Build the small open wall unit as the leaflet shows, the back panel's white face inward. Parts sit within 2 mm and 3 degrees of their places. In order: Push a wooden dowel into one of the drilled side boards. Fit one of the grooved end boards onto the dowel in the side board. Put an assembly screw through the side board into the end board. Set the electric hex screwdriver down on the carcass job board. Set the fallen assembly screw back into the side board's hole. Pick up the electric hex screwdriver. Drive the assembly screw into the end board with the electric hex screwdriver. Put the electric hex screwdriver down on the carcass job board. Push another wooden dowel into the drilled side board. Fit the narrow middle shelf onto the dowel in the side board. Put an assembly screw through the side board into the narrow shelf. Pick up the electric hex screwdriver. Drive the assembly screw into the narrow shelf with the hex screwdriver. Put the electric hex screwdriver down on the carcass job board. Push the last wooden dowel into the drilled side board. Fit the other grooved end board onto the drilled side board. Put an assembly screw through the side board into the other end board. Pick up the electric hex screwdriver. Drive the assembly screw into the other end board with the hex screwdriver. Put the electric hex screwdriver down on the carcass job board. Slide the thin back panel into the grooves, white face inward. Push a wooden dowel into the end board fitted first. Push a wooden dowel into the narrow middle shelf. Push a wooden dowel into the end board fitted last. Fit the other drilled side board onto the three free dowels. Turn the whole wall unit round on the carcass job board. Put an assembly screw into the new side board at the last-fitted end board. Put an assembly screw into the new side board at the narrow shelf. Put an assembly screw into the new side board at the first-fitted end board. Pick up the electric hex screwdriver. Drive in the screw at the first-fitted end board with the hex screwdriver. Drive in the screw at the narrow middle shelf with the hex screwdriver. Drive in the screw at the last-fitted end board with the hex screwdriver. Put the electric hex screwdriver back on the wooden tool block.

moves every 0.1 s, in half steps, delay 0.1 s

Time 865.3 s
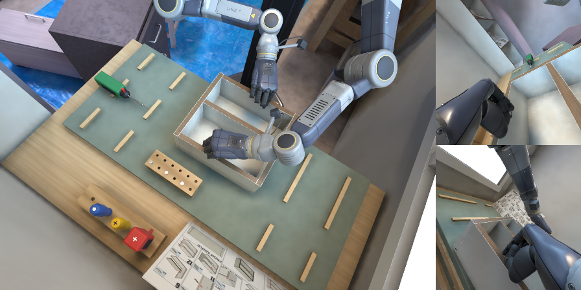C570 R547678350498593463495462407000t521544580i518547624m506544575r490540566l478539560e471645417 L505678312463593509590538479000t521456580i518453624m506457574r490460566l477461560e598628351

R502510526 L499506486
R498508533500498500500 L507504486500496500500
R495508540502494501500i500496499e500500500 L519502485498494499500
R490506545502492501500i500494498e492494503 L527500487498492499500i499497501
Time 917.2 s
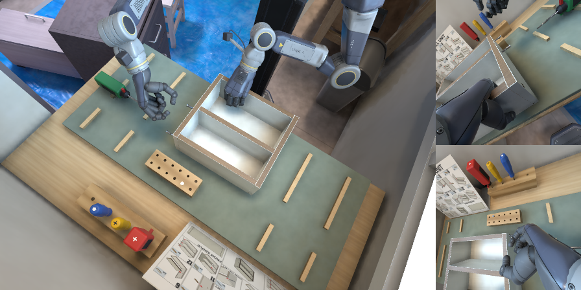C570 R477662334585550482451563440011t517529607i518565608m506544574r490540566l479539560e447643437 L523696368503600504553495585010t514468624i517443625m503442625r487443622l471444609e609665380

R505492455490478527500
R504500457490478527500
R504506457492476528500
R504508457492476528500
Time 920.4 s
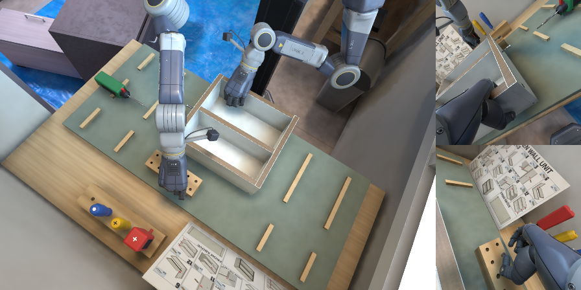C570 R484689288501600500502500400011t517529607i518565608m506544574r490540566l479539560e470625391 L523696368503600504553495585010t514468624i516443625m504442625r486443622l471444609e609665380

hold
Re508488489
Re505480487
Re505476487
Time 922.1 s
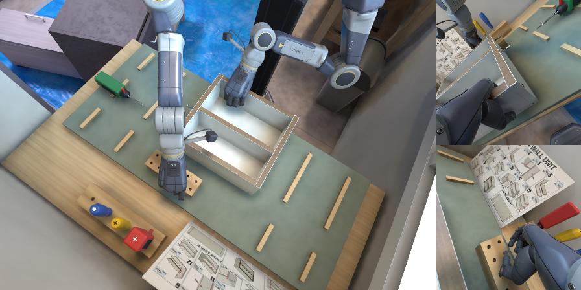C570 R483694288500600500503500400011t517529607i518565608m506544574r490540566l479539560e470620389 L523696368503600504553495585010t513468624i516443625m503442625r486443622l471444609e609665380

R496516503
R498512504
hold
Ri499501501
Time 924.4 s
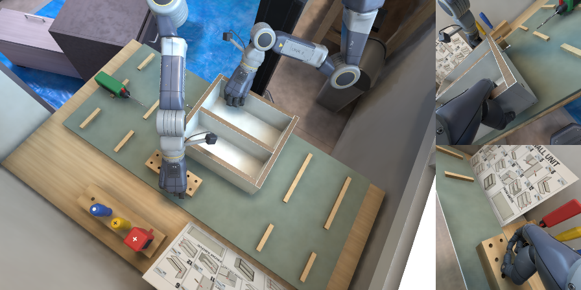C570 R482696288500600499503499400000t518534605i520553606m506544571r490540563l479539557e471621388 L523696368503600504553495585010t513468624i516443625m503442625r486443622l471444609e609665380

Rm500500497l500500498
Rm500500497r500500497l500500498 Lt500468486m501505498l502505498
Rm500500497r500500497l500500498
Rm500500497l500501498
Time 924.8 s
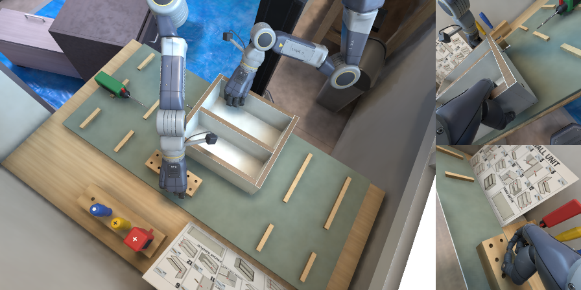C570 R483696288500600499503499400000t517535605i519553606m506544568r491540560l479540555e471621388 L523696368503600504553495585010t513468624i516443625m503442625r486443622l471445609e609665380

R499506506m500500497r499501498l500501498
R499504506
R497498505m500501498r500501498l500501498
R497490505
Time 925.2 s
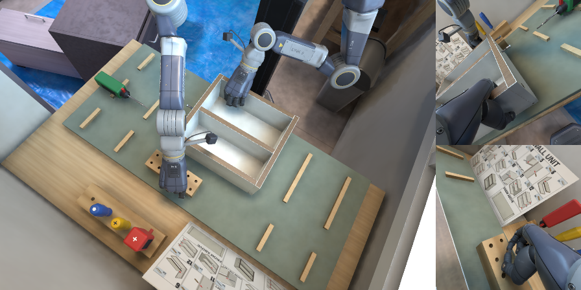C570 R483696288500600499503499400000t517535606i519553607m506544564r490541558l479541552e470621389 L523696368503600504553495585010t513468624i516443625m504442625r486443622l471445609e609665380

R498478504e500478491
R498474504t500501499i500497499r499502500
R499472502t500500499i500498500m500500502r499501501l500500501
R499472502m500499503r500500502l500499502
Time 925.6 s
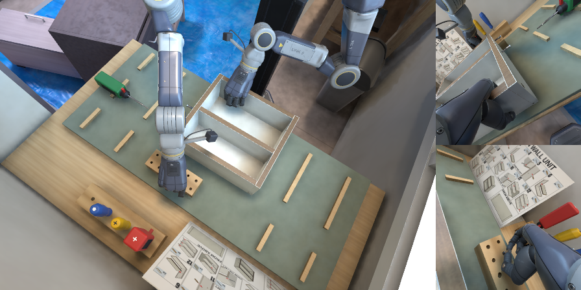C570 R483692288500600500503500400000t518535606i519553607m506545563r490542556l478542551e468618389 L523696368503600504553495585010t513468624i516443625m504442625r486443622l470445609e609665380

R498472504m500499503r500499503l501499503
R497470505501500498500t500501500m500500502
R490470515503504495500
R481472531506510489500i501497498m500500501r500500501
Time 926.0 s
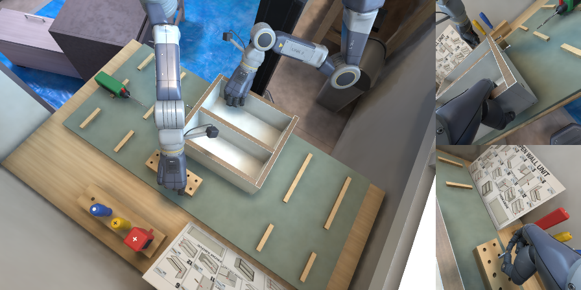C570 R482684289501600500502500400000t518534606i519553608m506544567r490541560l479541554e463613391 L523696368503600504553495585010t513468624i516443625m504442625r486443622l470445609e609665380

R472474549508516484500e457474522
R465476563511522479500
R462474568513524475500
R463474571513524475500t500502499i500496498
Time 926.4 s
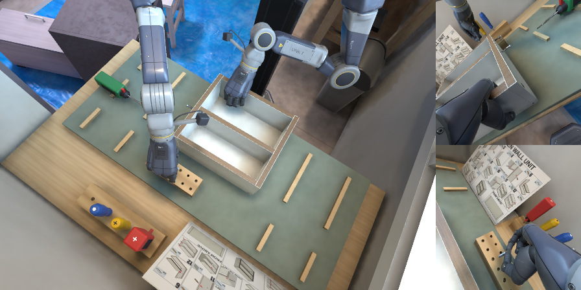C570 R476678300514599506489507401000t517535606i520553607m506544567r490541560l479541554e449609400 L523696368503600504553495585010t513468624i516443625m504442625r486443622l470445609e609666380

R462474573513526475500t500503499r500500499
R460476572514526473500i500495498m500500499r500501498l500500499e460484549
R460476572514524473500t501504498i501495498m500501498l500501498
R460476572515524476500m500500497r500501498
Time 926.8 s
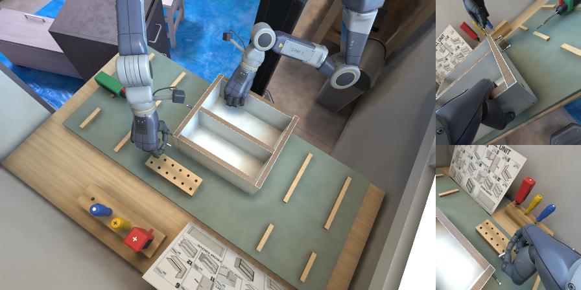C570 R469671316534594511472521406000t517535606i519552608m506544567r490542559l479541554e438607414 L523696368503600504553495585010t513468624i516443625m504442625r486443622l470445609e609665380

R462478573515526476500m500501498r500501498l500501498
R465480570514526473500t500504498m500501498r500501498e476490550
R478488568514524473500
R492498562513524475500
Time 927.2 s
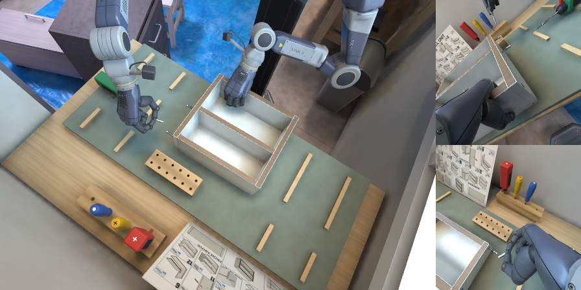C570 R462666332552584511460536416000t517535606i519552608m506545564r490543557l478542551e432607429 L523696368503600504553495585010t513468624i516443625m504442625r486443622l470445609e609665380

R510508557513524475500
R521516554513524475500t501503499 Lt500468486m500506497r501503499
R528520553513526475500t501502499i501497498m500499501e496508534
R529520552515526476500r500499501l500499501
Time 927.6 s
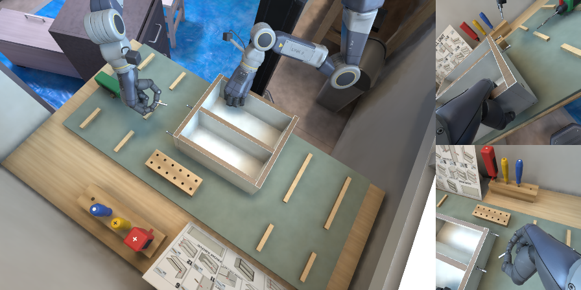C570 R466667344569572507453552429000t517535606i519552608m506545563r490543556l478542551e430610440 L523696368503600504553495585010t513468624i516443625m503442625r487443622l470445609e609665380

R529520552513524475500m500499502
R528520553513524475500i500496498
R528520553513524475500e502514539
R528520553513524475500e504512540
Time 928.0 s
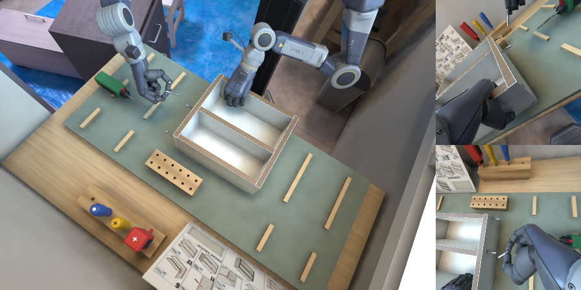C570 R473670356582558499451568445000t518535606i519552608m506544565r490542557l478541552e430614452 L523696368503600504553495585010t513468624i516443625m503442625r487442622l470445609e609665379

R529520552513524475500e506516544
R531520553513524475500e509518543
R530520554512524477500i501497498m500500501r500500501l501500501
R530520554512524477500t500501500r500500502l501500502
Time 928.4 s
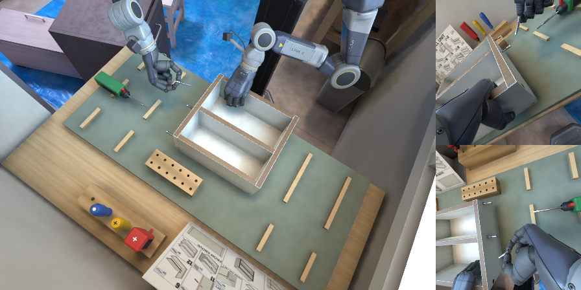C570 R481674368590542487456581461000t518535606i519552608m506544565r490542557l478541552e433619465 L523696368502600504553495585010t513468624i516443625m503442625r487442622l470445609e609666380

R530520554513524475500m500500502
R530522554515524476500i500497498
R531522553515524476500e520508547
R530520550513524475500e525508547
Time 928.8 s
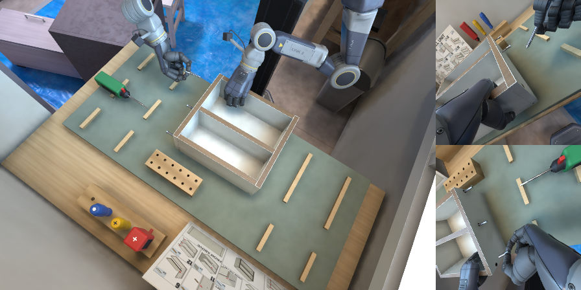C570 R488676378592530474464590476000t517534607i520552608m506544567r490542559l479541554e437623475 L523696368502600504553495585010t513468624i516443625m503442625r487442622l470445609e609666380

R530522538513526475500e525514538
R531524523512524477500
R529528506512522477500
R526528493511520479500
